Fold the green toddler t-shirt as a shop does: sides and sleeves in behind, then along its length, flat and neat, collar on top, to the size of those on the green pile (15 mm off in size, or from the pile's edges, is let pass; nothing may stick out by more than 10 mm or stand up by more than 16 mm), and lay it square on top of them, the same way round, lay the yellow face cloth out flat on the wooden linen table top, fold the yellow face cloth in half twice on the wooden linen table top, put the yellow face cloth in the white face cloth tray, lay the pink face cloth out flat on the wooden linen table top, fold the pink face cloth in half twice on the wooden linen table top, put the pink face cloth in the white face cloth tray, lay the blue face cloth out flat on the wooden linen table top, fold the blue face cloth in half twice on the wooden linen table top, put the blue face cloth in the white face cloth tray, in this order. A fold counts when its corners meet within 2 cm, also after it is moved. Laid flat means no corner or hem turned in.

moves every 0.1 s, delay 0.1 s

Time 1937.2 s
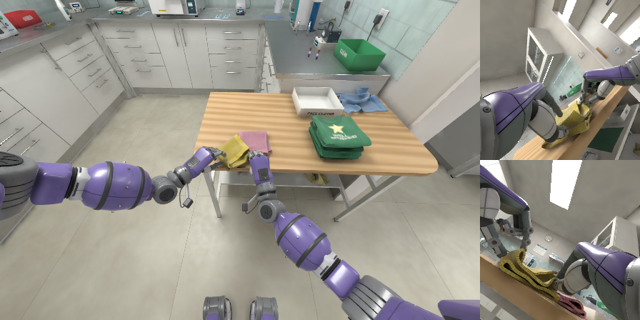C551 R504616350481537591492407537000t515539625i517552626m506545563r490543556e559602240 L476615344555561557457579456013t515473624i515433626m506457572r490460566e396552281 E500552

R500501500r499501500 L493497494t500501500i500499500m500500502e491499491
R500500501t504533484i507468482m500500502r500500501 L491497493t500503500i500497500m500500502
Rt501518493i503483493m500499506r500499505 L491497493499499500500t501501500i500499500
Rt500500499i500503499m500497508r500499507 L492492495498498502500i500499500
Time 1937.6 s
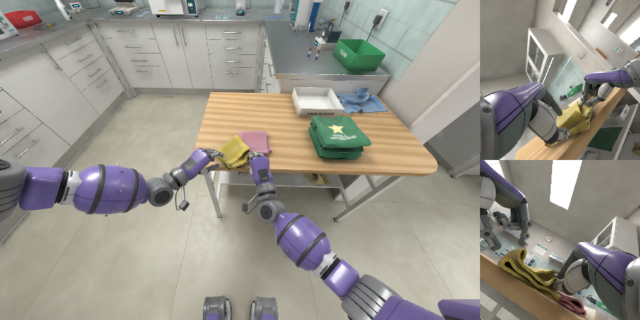C551 R505617350481538591492407537000t515539625i516552626m506545563r490543556e559602240 L474615342555561557457579456016t515475624i515431626m506457574r490460566e393552278 E500552

R500499501t500502500i500501500m500499508r500499505 L493489496496498503500
Rt499496500i498506499m500500506r500499505 L494486497495497504500
Rt500499500i499502499 L494485498495497504500
R500500498t500493499i499507498r500499503 L494485497495497504500
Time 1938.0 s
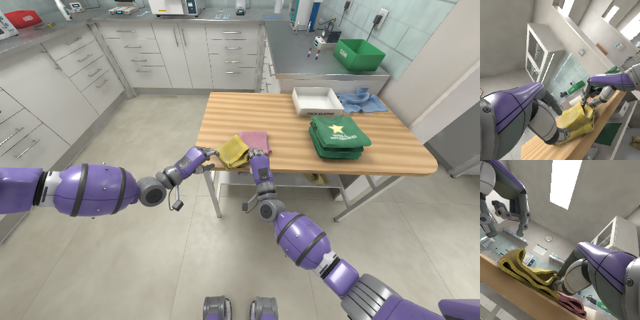C551 R505617351481537591492407537000t515538625i516556626m506543573r490541563e559602241 L471611340551566555456575451018t515476624i515430626m506457574r490460566e388548275 E500552

R501499495t500499500i499502500 L494486498495497504500
R502499493t500496500i499504501 L496490498497498503500
R502500493t500497500i499503501 L498496499499499502500
R502499492
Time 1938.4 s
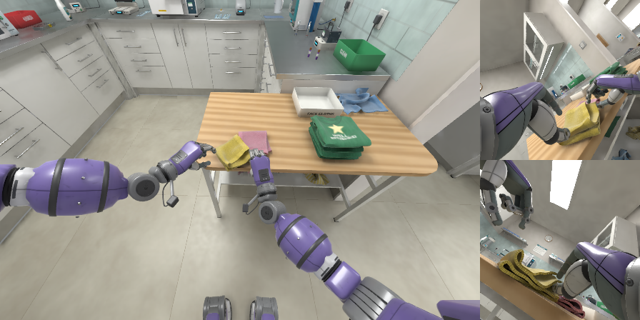C551 R505616349481537591492407537003t515534625i515561625m506543574r490540566e560602239 L468606339545572553454569445018t515476624i515430626m506457574r490460566e384543272 E500552

R503498489t500499500i500501500 L500500500
R503497487t500498500i500502500
R503497487t500499500i500501500
R505496487t500498500i499502500
